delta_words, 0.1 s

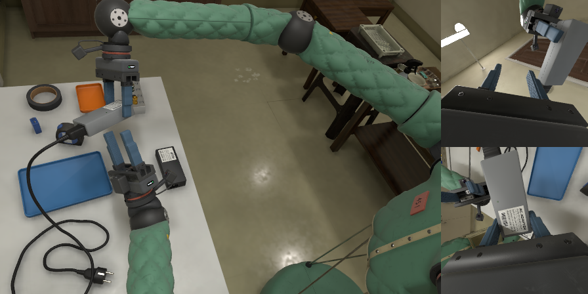R -128 633 569, 10 81 -58, -69 48 54, 58. L -106 586 449, -41 -72 56, -64 67 39, 54. Camera 872, 15 78 61, 98 -19 0

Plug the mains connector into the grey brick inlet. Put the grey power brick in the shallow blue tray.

R left 32 down 33 near 19 tipaway 6 cw 2 tipleft 5 close 10 L right 1
